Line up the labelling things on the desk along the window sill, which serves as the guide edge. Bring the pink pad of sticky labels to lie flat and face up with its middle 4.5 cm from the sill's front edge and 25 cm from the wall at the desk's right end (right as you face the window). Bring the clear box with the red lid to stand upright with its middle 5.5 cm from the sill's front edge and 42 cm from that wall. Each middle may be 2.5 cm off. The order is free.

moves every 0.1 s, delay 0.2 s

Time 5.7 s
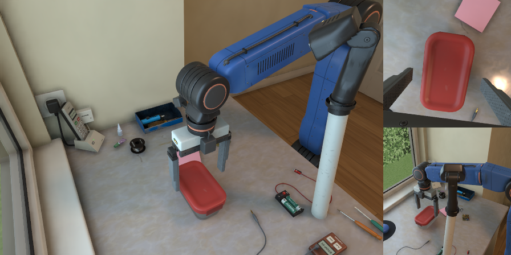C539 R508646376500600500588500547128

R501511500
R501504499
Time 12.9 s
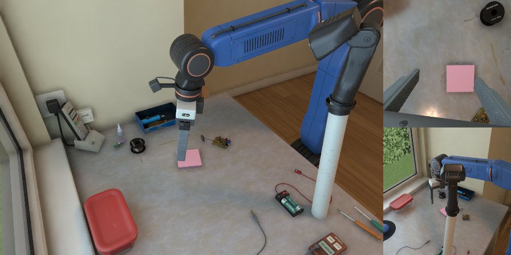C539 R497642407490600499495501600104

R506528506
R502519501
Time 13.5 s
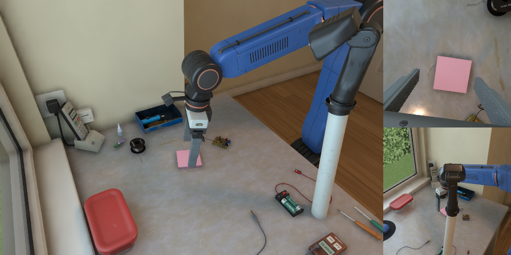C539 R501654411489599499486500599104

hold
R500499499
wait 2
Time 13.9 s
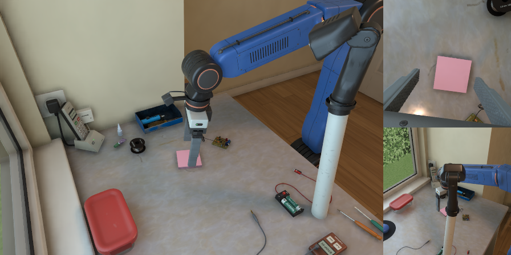C539 R501654411489599499486500599104

hold
R500505502
R500512505
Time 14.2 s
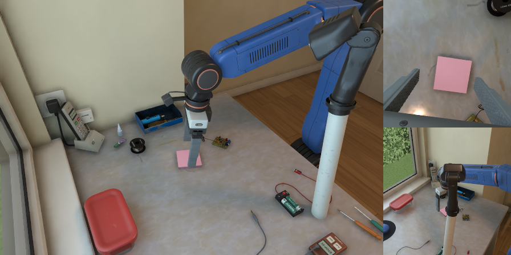C539 R501654411489599499486500599104

R500519507
R501521506
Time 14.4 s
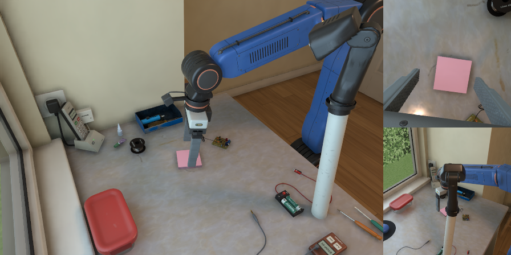C539 R500656411489599499486500599104

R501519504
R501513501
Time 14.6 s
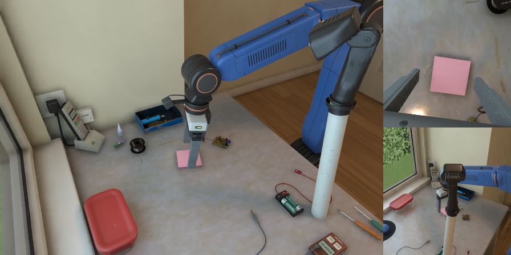C539 R500660413490599498486500599104

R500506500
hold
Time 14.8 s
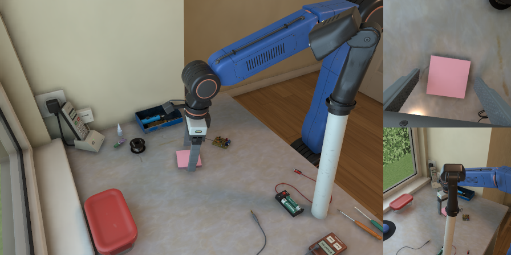C539 R500664414489599498486500599104

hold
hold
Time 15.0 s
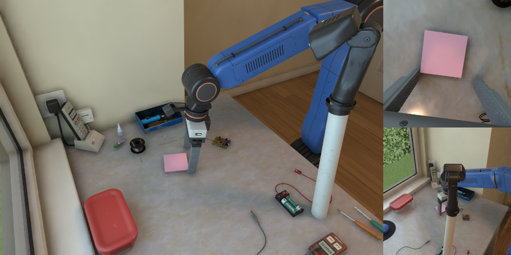C539 R500665414489599499486500599104

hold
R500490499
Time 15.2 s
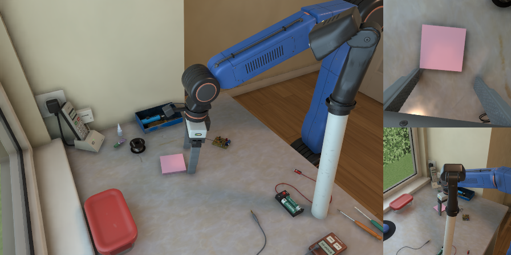C539 R500665414489599499486500599104

R497482498
R485481492500498500500
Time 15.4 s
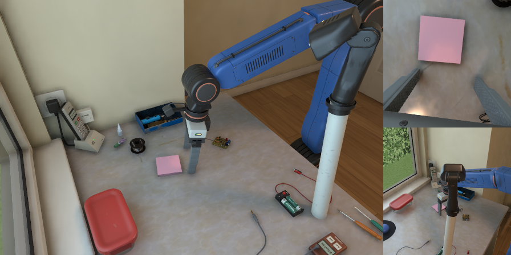C539 R500664414489599499486500599104

R471488486500497500500
R468501484500496499500
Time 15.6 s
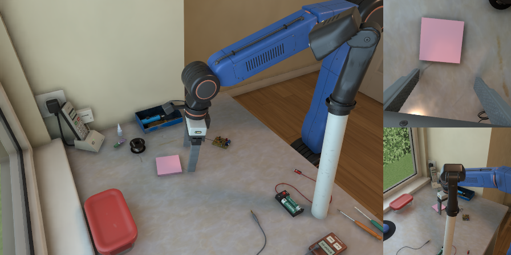C539 R499661413489599498486500599104

R473509487500497500500
R485513492
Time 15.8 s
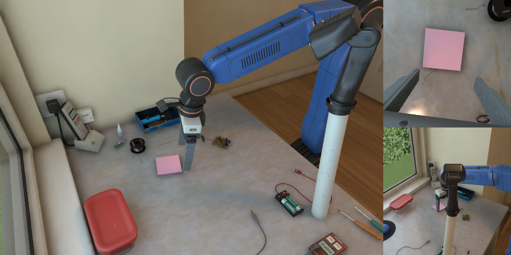C539 R492659410490599498483500599104

R495511497500499501500
R501507499
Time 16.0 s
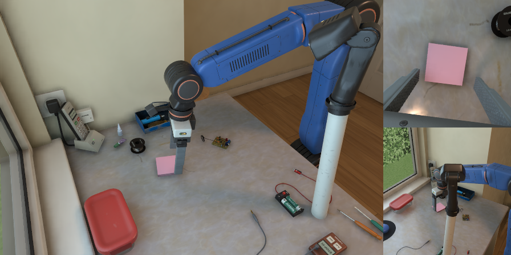C539 R487663408490599498482500598104

R501501500
hold
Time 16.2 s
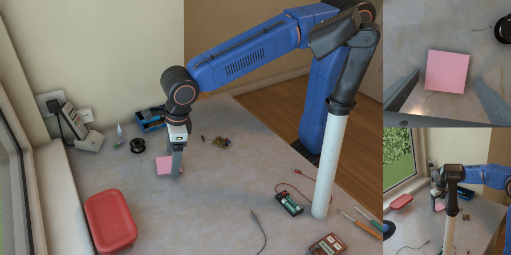C539 R487665407490599498481500598104

hold
hold
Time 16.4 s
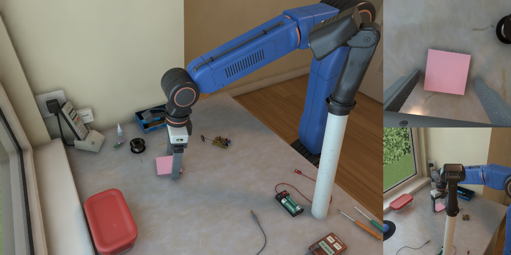C539 R487665407490599498481500598104

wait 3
R501499500
hold
hold
R501498500
R501498500500500500468
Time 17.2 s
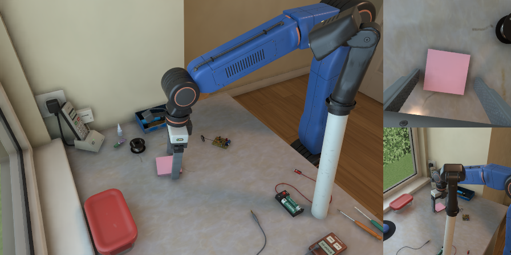C539 R487665408490599498481500598104

hold
hold
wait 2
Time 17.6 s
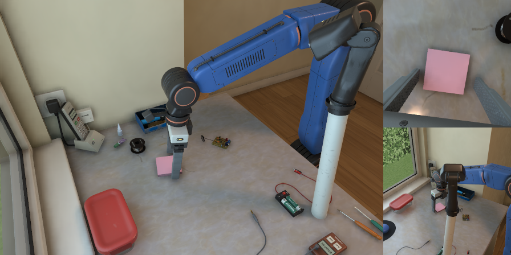C539 R487665408490599498481500598095

hold
R501494499
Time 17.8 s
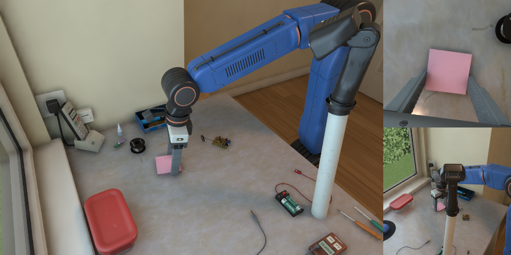C539 R487665408490599498481500598075

R501487499
R501482500
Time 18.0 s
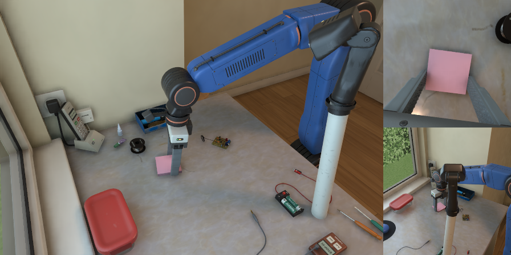C539 R487664408490599498481500598075

R501482500
R501486500
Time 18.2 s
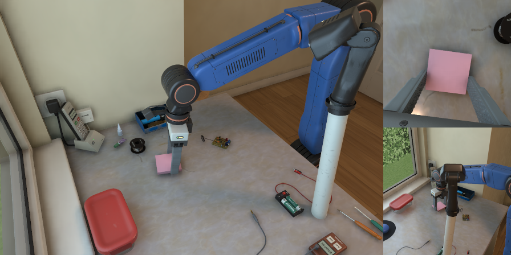C539 R487660408490599498481500598075

hold
hold
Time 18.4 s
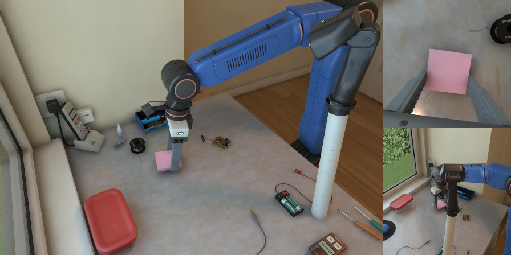C539 R487658408490599498481500598075

hold
hold
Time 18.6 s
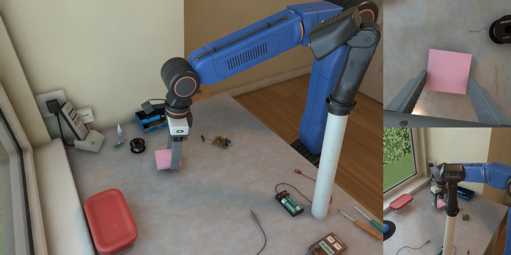C539 R487658408490599498481500598075

R493495496500499500500
R483492493500497500500
R469493489501494500500
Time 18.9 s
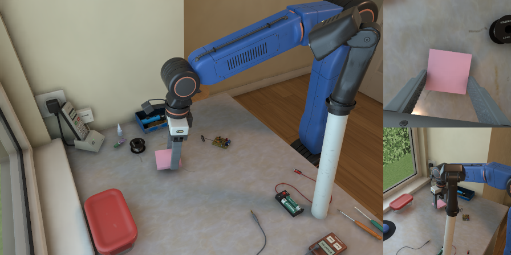C539 R485657407490599498480500598075

R459495486500492500500
R453498483500492500500
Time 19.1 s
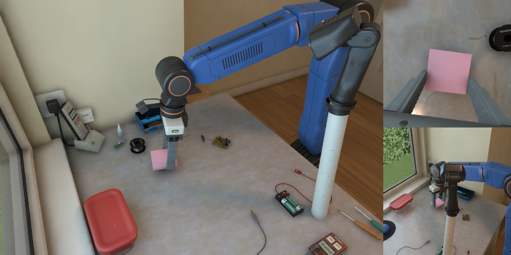C539 R481656405490599498477500597075

R451498482500492501500
R451498482500491501500
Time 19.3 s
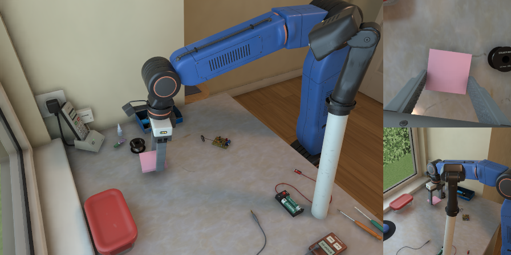C539 R471656402491600497471500596075

R451498482500491501500
R451499482500492501500
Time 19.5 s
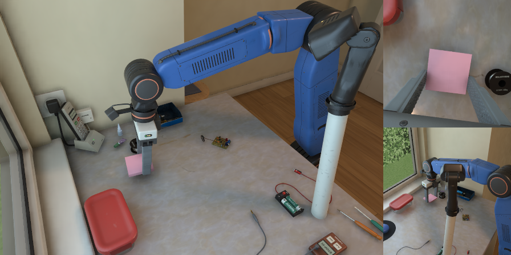C539 R461656398491600497465500594075

R452500482500492501500
R453504483499493501500
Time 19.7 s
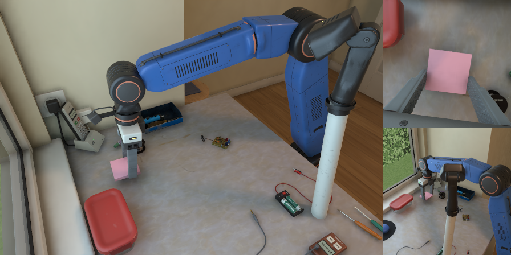C539 R448656394491600496458500591075

R457509485499495501500
R469514489
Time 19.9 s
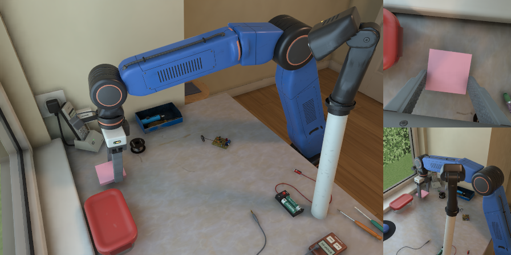C539 R441657391491600496454500589075

R483516494500499501500
R494514498
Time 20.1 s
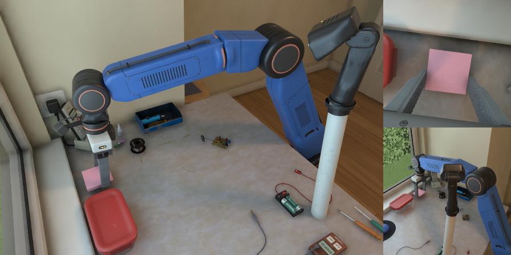C539 R433661388491600495453500588075

R499511499
R501505500
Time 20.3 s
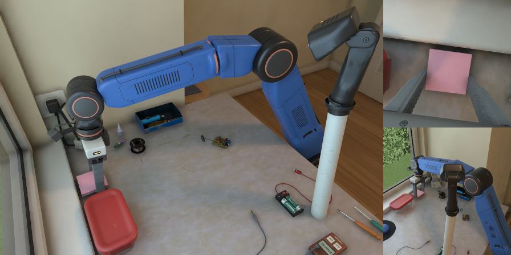C539 R431665388491599495452500588075

hold
R501500500
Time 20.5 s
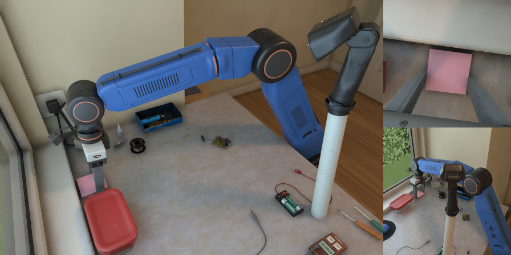C539 R432665388491599495452500588075

hold
R501500499500500500519
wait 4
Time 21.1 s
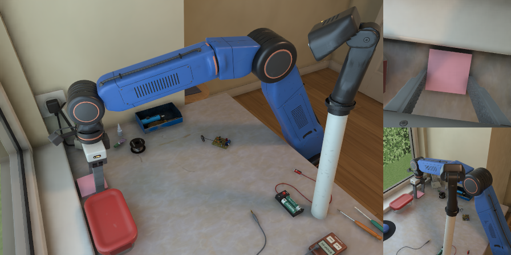C539 R432665388491599495452500588075

hold
R501497500
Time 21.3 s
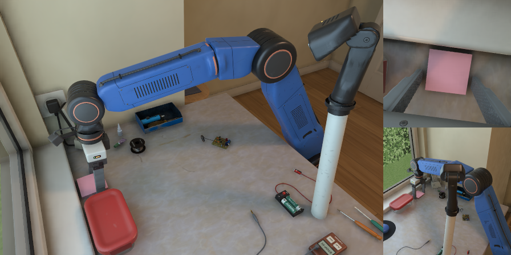C539 R431666388491599495452500588094

R501489500
R502479500
R503466501
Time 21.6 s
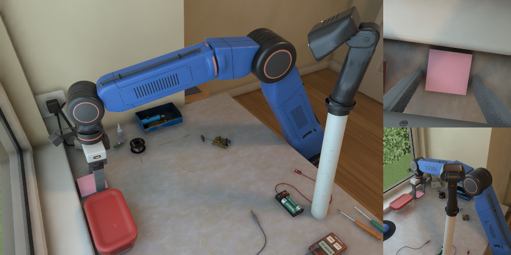C539 R431665388491599495452500588094

R505457502
R509453504
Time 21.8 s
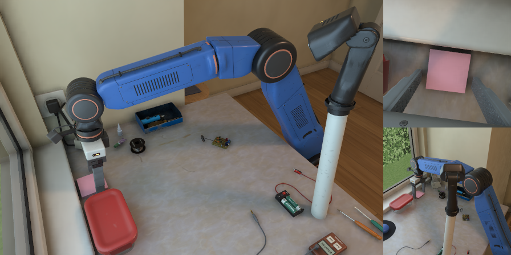C539 R432661388491599495452500588094

R513456506
R513466506
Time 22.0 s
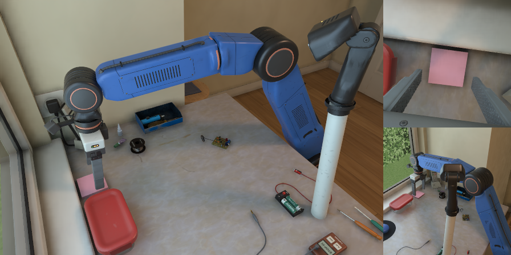C539 R433652389491599495452500588094

R511476505
R506488502
